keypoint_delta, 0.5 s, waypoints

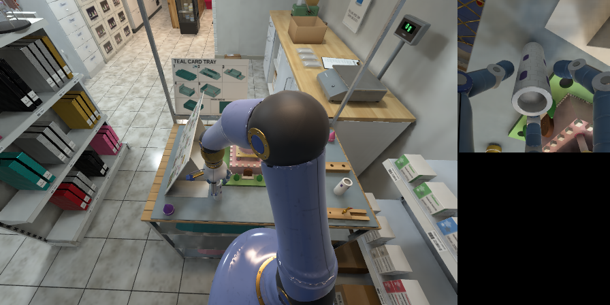R -49 638 368, 0 100 0, 6 0 100, 50, tips 0 -33 147, 28 17 147, -29 16 146. Base. Camera 758, 0 77 64, 100 0 0

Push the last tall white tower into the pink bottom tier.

R500500500501499516499499484t500505499i495497499m505498499 B500500500
